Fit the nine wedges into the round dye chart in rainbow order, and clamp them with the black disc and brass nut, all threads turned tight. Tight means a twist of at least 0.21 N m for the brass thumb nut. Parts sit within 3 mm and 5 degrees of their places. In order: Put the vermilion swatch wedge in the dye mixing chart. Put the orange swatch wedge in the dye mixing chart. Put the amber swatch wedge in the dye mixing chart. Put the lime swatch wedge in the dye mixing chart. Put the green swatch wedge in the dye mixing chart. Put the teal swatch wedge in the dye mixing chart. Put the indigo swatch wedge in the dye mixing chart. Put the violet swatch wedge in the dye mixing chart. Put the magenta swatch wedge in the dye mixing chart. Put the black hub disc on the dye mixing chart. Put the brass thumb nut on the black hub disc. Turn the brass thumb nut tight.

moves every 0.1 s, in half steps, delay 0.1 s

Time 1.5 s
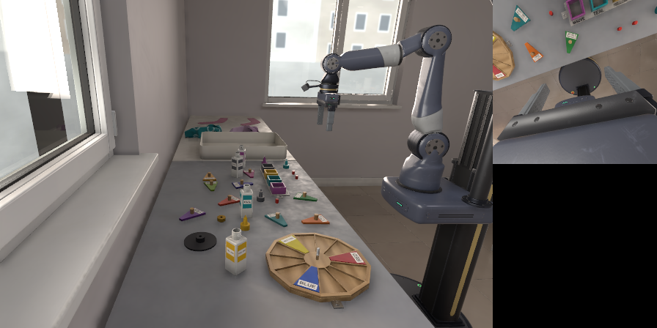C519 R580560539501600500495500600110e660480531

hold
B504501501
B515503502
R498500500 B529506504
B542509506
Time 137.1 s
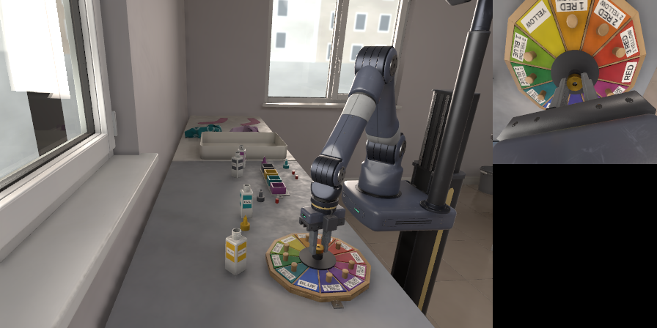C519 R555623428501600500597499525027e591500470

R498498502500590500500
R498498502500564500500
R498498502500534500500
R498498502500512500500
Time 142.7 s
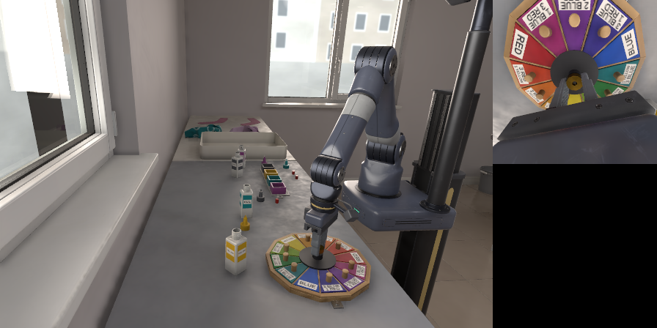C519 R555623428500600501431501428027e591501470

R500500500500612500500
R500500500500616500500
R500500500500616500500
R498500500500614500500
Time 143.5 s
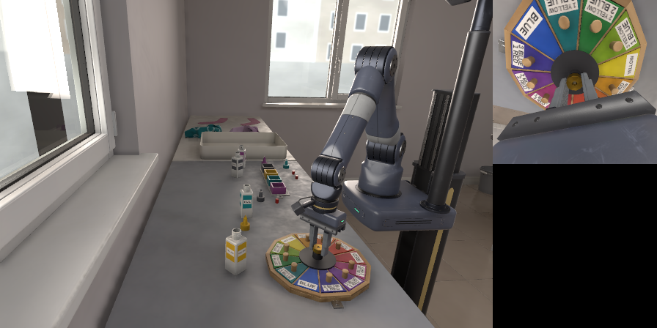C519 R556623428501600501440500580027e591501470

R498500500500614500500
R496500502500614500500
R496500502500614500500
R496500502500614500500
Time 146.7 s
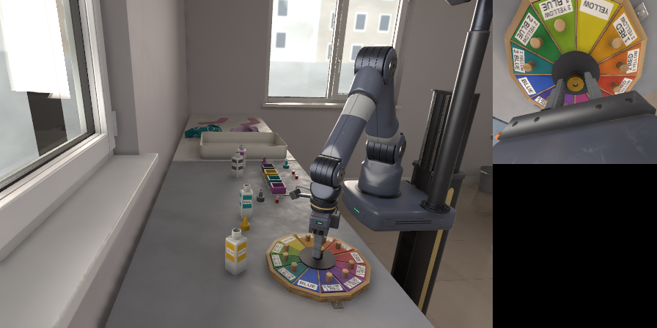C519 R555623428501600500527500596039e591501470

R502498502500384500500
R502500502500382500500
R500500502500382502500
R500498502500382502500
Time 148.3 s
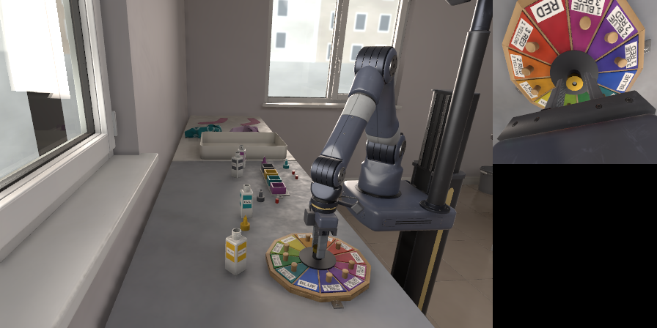C519 R555623428500600500512500401039e591501470

R500498502500486500500
hold
hold
hold
R502498502500524500500
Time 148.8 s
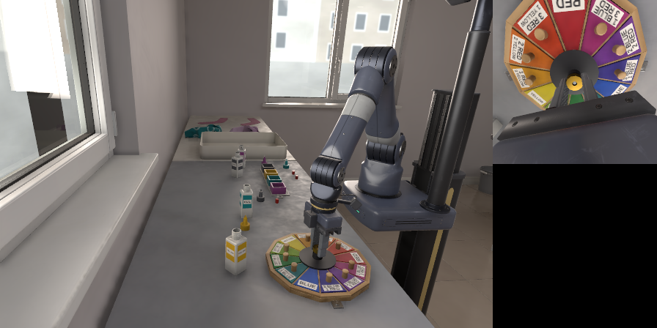C519 R555624428500600501531500405027e591501470

R502498502500550500500
R502498502500578500500
R502498502500596500500
R502498502500606500500
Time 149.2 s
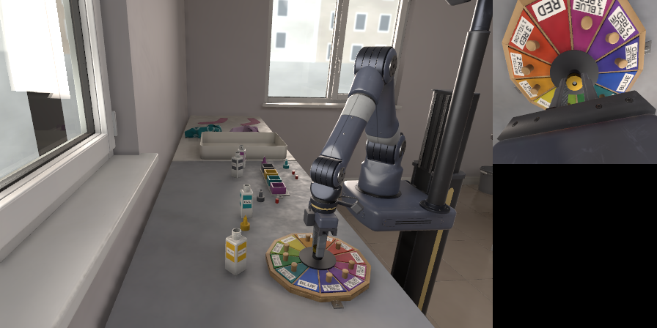C519 R555624428500600501497501400027e591501470

R500498502500608500500
R500498502500608500500
R500498500500608500500
R500498500500608500500
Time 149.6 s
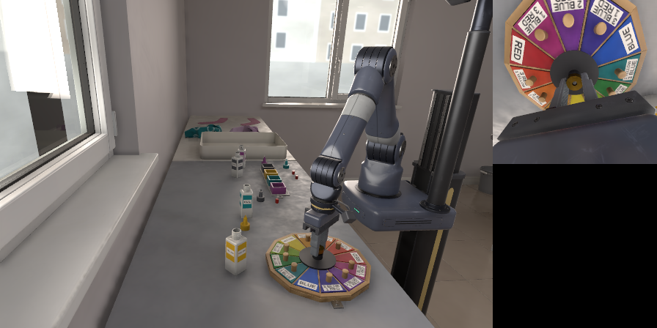C519 R555624428500600501425501434027e591501470

R500498500500608500500
R500498500500610500500
R500498500500610500500
R498498500500606500500
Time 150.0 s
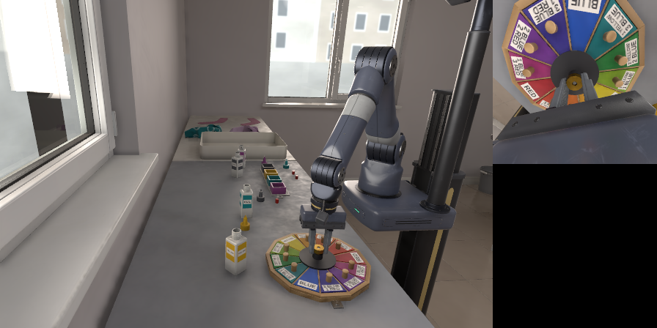C519 R555624429500600501401500511027e591501470

R498498500500610500500
R498498500500610500500
R498498500500608500500
R498498500500610500500
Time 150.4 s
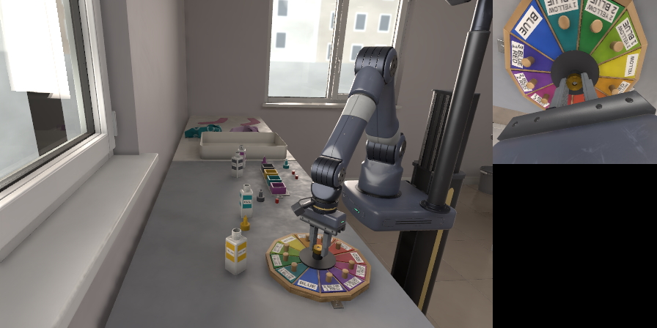C519 R556624428501600501439500580027e591501470

R496498502500604500500
R496498502500580500500
R496498502500558500500
R496498502500550500500
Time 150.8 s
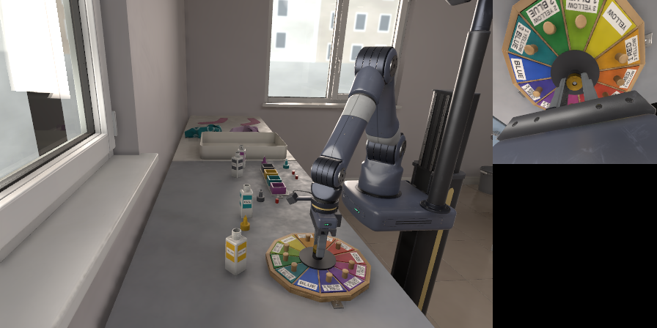C519 R556624428501600501509499600027e591501470

R496498502500548500500
R496498502500548500500
R496498502500548500500
R498498504500548500500
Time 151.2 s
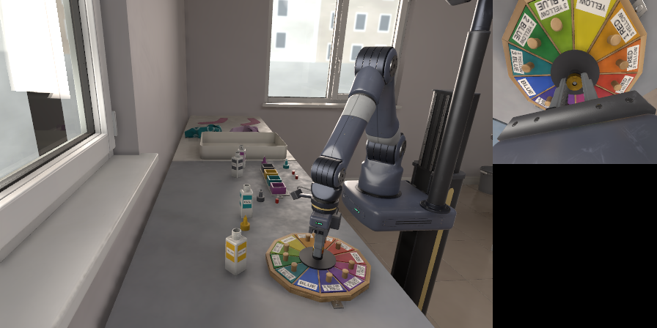C519 R556624428501600500545499589027e591501470

R498498504500548500500
R498498504500548500500
R498498504500548500500
R498498504500548500500
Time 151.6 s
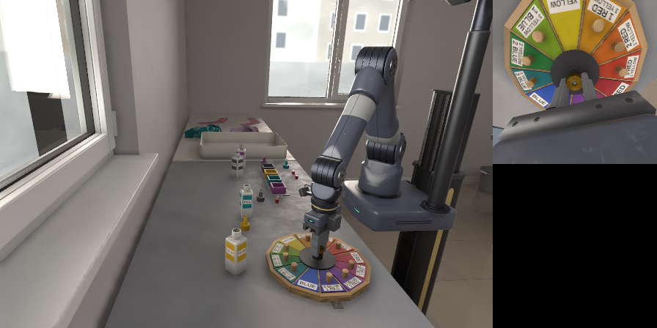C519 R556624428501600500574499568027e591501470

R498498504500544500500
R500498502500486500500
hold
hold
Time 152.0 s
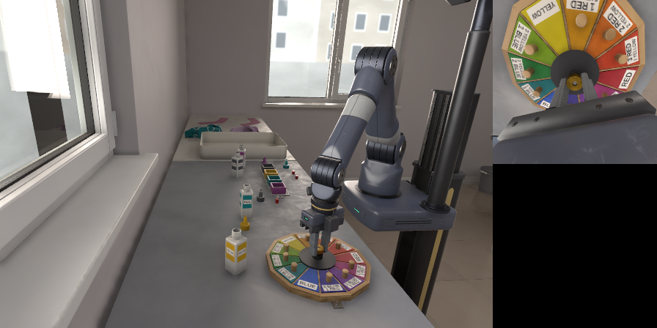C519 R556624428501600500584499554027e591501470

hold
hold
R500498502500506500500
R500498502500512500500
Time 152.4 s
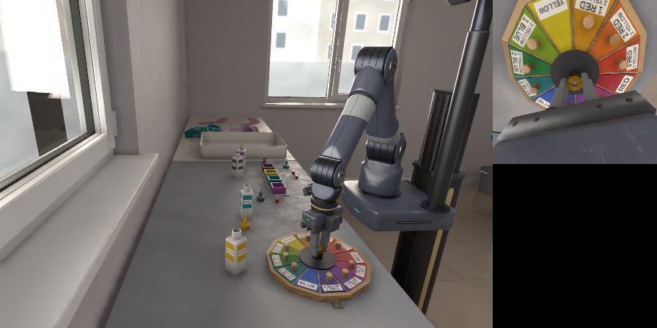C519 R556624428501600500582499558027e591501470

hold
hold
R500498502500504500511
hold
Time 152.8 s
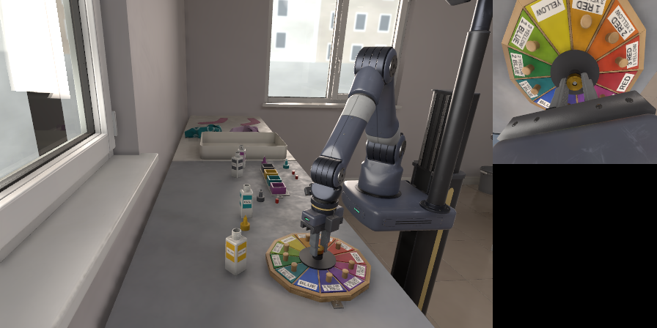C519 R556624428501600500584499555027e591501470

hold
R502500502
R502498502500500500512
R502488502
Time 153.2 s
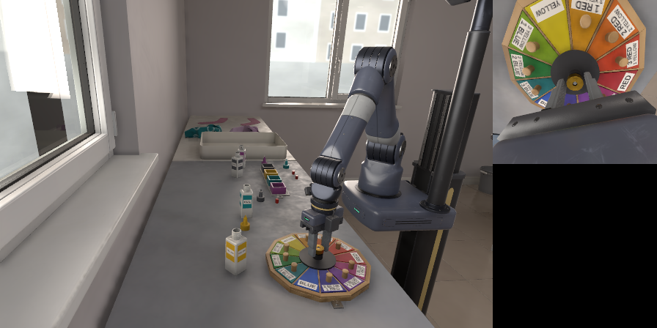C519 R555624428501600500585499553042e591501470

R502472502
R502452502
R500434500
R500422502
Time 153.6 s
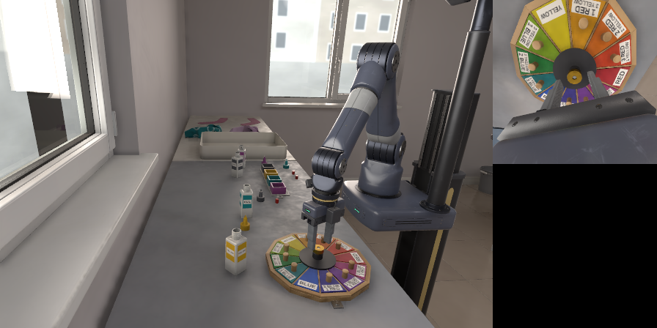C519 R556616428501600500584499553050e593498473

R500416502
R502422502
R502434502
R500454502
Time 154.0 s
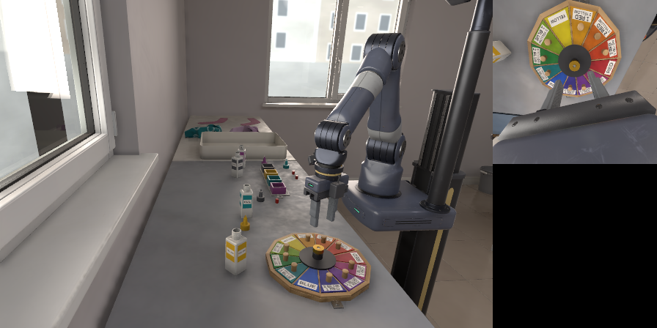C519 R556599428501600500584499553050e599491480

R500472502
R500486502
hold
hold
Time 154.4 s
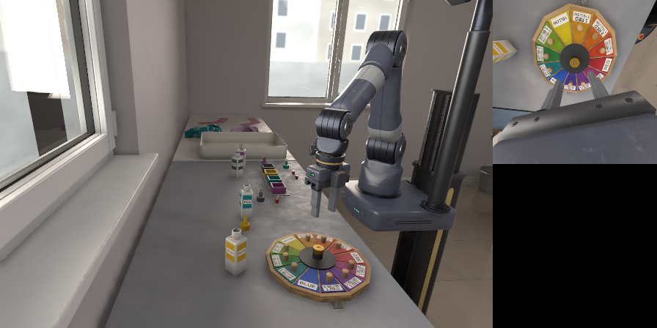C519 R556594428501600500584499553050e601490482

hold
hold
hold
hold
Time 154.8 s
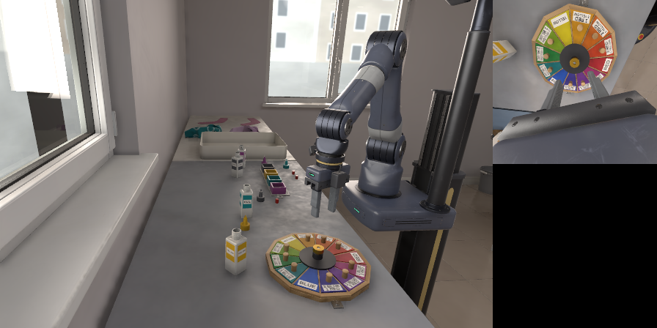C519 R556594428501600501584499553050e601490482

hold
hold
hold
hold
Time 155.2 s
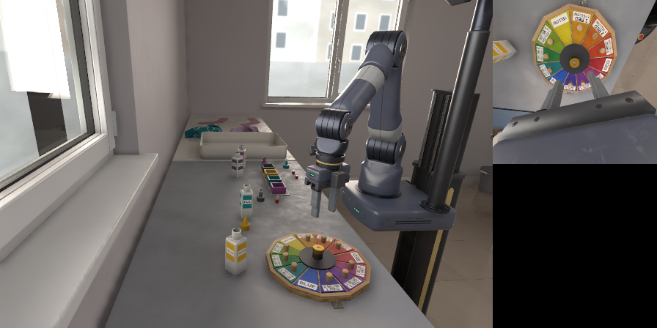C519 R556594428501600501584499553050e601490482

done
